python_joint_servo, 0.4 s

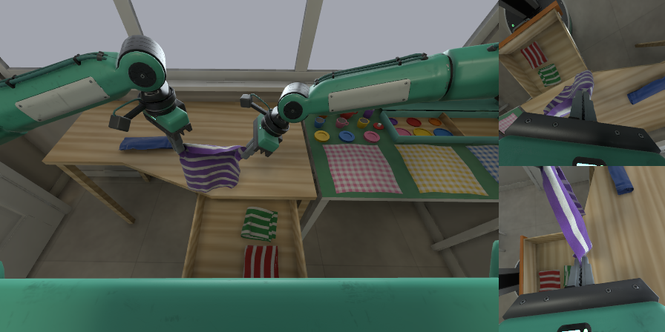R joints 106 30 -115 111 107 -37 -19, 518 10 955, 1 54 -84, 100 -1 1, 2. L joints 86 46 -75 121 94 -101 -146, 481 182 1023, 0 0 -100, 65 76 0, 2. Torso joints 611. Base. Head 0 52. Camera 130 1 1395, 61 0 -79, 0 -100 0
right.servo_j([1.844, 0.532, -2.009, 1.946, 1.875, -0.654, -0.337])
right.gripper.move(0.002)
left.servo_j([1.507, 0.807, -1.317, 2.105, 1.636, -1.768, -2.545])
left.gripper.move(0.002)
torso.move(0.611)
base.move(0.000, 0.000, 0.000)
head.move(-0.002, 0.907)

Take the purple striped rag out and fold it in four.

right.servo_j([1.905, 0.512, -2.007, 1.946, 1.896, -0.750, -0.307])
right.gripper.move(0.005)
left.servo_j([1.490, 0.807, -1.322, 2.082, 1.614, -1.760, -2.694])
